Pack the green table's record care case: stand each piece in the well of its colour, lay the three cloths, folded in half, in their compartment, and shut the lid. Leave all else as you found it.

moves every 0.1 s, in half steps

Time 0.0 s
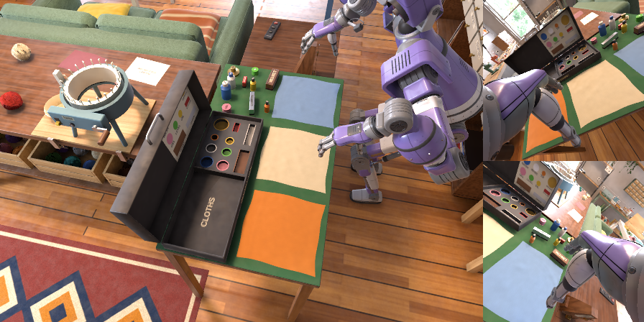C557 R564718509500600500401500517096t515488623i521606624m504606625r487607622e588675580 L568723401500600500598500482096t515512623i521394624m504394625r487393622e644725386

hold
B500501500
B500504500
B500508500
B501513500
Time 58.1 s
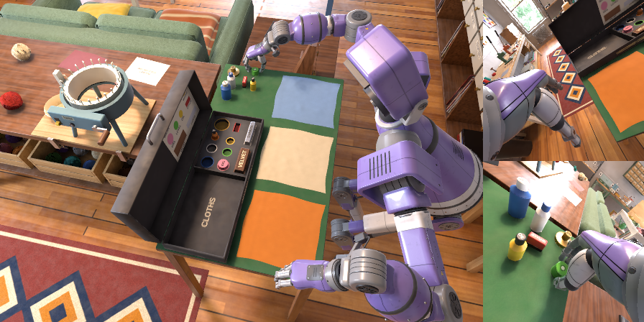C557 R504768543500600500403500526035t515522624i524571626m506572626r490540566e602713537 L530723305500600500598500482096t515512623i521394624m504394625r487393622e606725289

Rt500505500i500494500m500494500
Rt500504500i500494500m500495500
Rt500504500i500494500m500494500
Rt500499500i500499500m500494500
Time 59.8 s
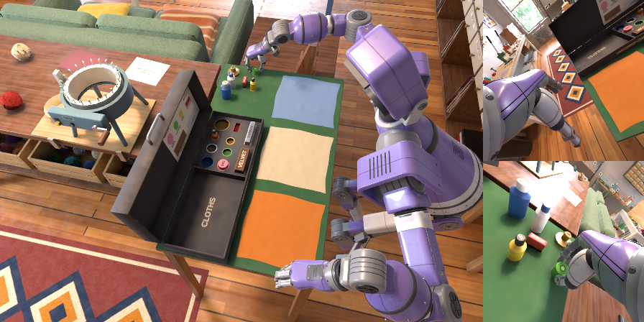C557 R504767543500600500403500526023t514526624i524564626m506564625r490541557e602713537 L530723305500600500598500482096t515512623i521394624m504394625r487393622e606725289

R500454500r500501499e497482501
R498438499t502514497
R499424497t503514497r500501499
R494430478i498491498r500501499
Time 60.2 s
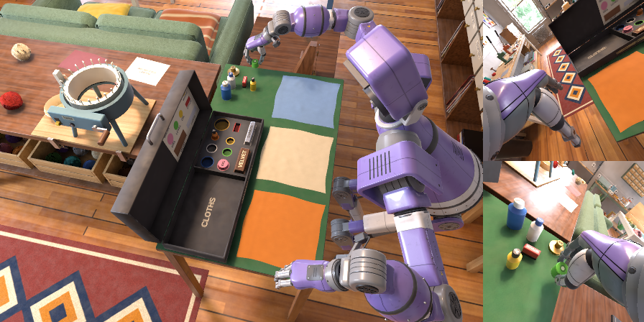C557 R504754543500600500403500526023t514526624i524564626m506564625r490542556e602709537 L530723305500600500598500482096t515512623i521394624m504394625r487393622e606725289

R486446448t503515496m500494498
R477466422i498491497
R475486408i499490497
R476498406
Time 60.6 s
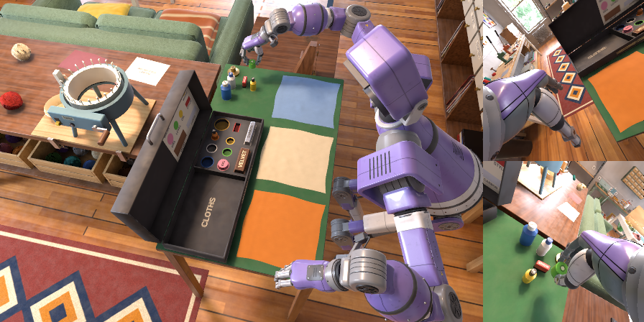C557 R500746528500600500403500526023t515526624i524564626m507564625r490543556e597707536 L530723305500600500598500482096t515512623i521394624m504394625r487393622e606725289

R475500404498502499500e454490486
R474500401
R475498404500500500500
R475498404
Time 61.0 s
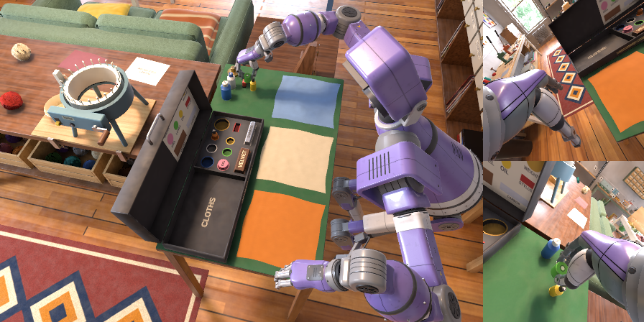C557 R495746508500600500404500527023t515526624i525564626m507564625r490543556e587706533 L530723305500600500598500482096t515512623i521394624m504394625r487393622e606725289

R475500404
R475500404
R475500404
R475500404e438490457
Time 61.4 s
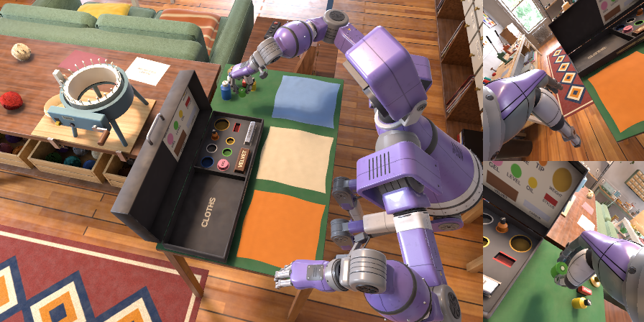C557 R489746488500600500404500526023t515526624i525564626m507564625r490543556e575705526 L530723305500600500598500482096t515512623i521394624m504394625r487393622e606725289

R475500404e435486450
R474500405
R475502404
R475500404
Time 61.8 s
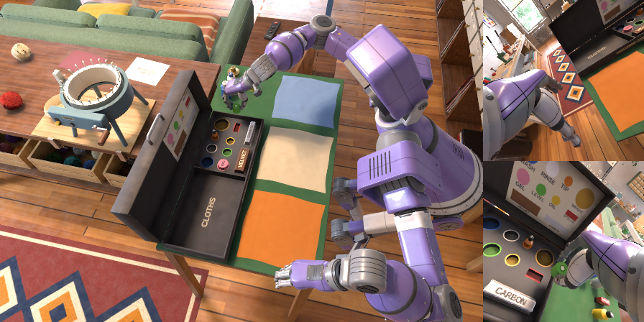C557 R484746468500600500404501526023t515526624i525564626m507564625r490543556e562703515 L530723305500600500598500482096t515512623i521394624m504394625r487393622e606725289

R475498402
R475498404
R475500404
R477504409
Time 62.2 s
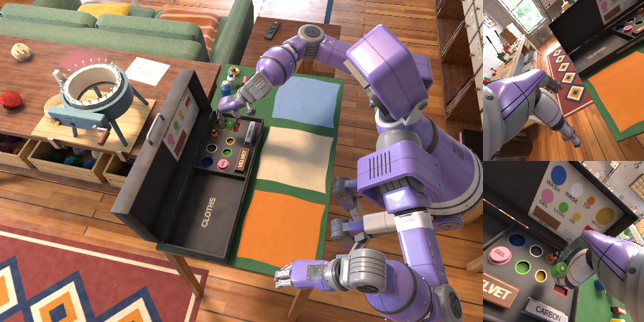C557 R479746447501600500404501526023t515526624i525564626m507564625r490543556e550702500 L530723305500600500598500482096t515512623i521394624m504394625r487393622e606725289

R478510416
R483524434
R491542461
R496552483
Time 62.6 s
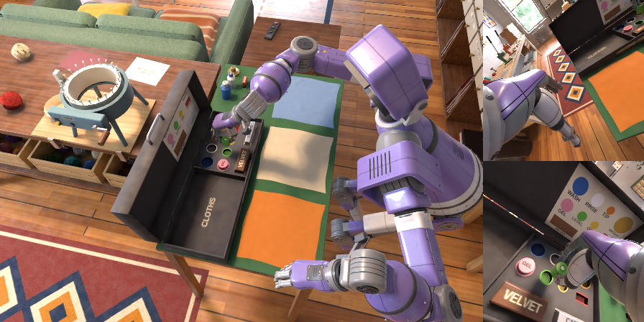C557 R475751433501600500404501526023t515526624i525564626m507564625r490543556e544704488 L530723304500600500598500482096t515512623i521394624m504394625r487393622e606725289

R497546497
R499538497
R500528500
R500520500
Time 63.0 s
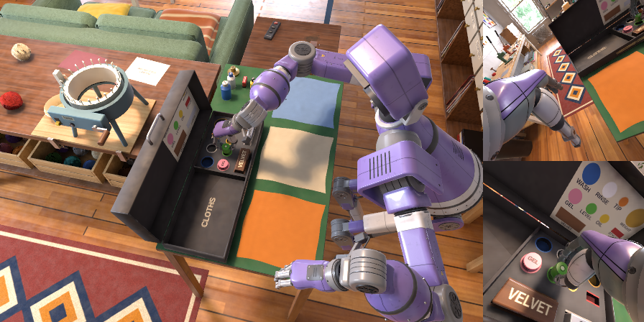C557 R475759433500600500404501526023t515526624i525564626m507564625r490543556e544709488 L530723305500600500598500482096t515512623i521394624m504394625r487393622e606725289

hold
hold
hold
R502500501
R504500502
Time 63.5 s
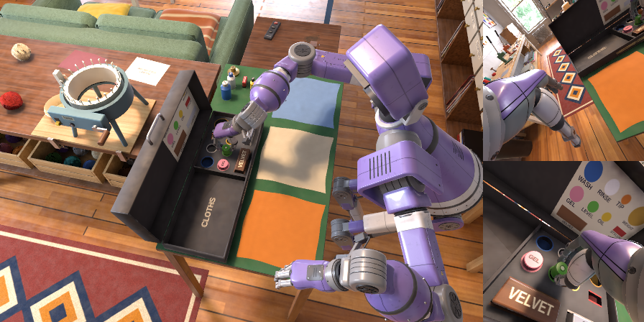C557 R475761433500600499404500526023t515526624i525564626m507564625r490543556e544709488 L530723305500600500598500482096t515512623i521394624m504394625r487393622e606725289

R504502502
R502506501
R500508500t503515496i498490497m499495499
R500506500
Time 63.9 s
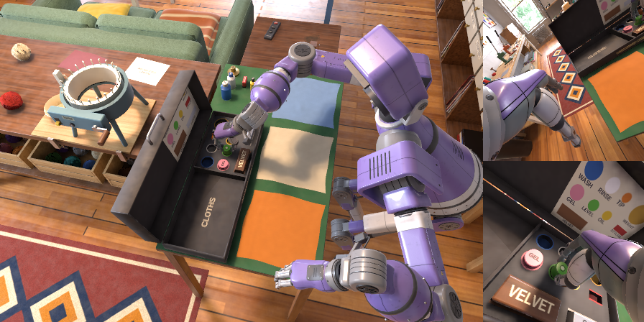C557 R475762433500600500404500526023t515526624i525564626m507564625r490543556e544710488 L530723305500600500598500482096t515512623i521394624m504394625r487393622e606725289

R500506500
R500506500
R500506500
R500506500
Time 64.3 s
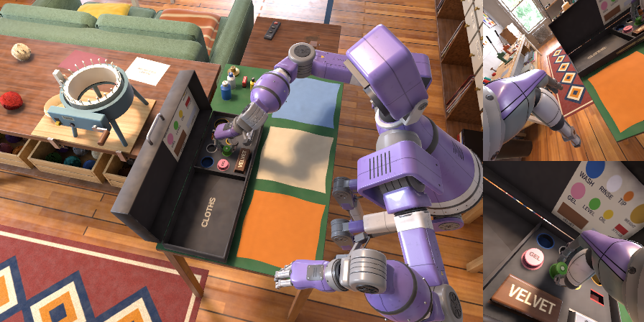C557 R475763433500600500404500526023t516526624i524564626m506564625r490543556e544710488 L530723305500600500598500482096t515512623i521394624m504394625r487393622e606725289

R500506500
R500506500
R500506500
R500508500
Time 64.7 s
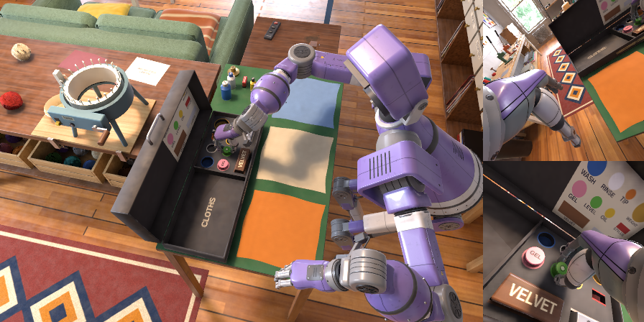C557 R475764433500600500404501526023t516526624i524564626m506564625r490543556e544711488 L530723305500600500598500482096t515512623i521394624m504394625r487393622e606725289

hold
hold
hold
Rt501508498i499495498m500498499
Rt499500500i500499500m500499500
